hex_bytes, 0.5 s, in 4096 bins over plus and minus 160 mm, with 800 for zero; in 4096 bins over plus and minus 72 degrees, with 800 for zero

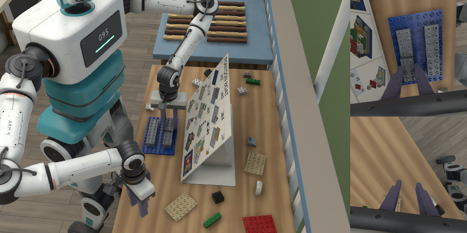R -123 985 582, 0 100 0, -64 0 77, 39. L -33 1035 982, 1 100 7, -99 0 10, 30. Base. Camera 1067, -1 71 70, 100 1 0

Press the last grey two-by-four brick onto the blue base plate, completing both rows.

800800800800800800B1080E7FF8D7800800800FD9800800800
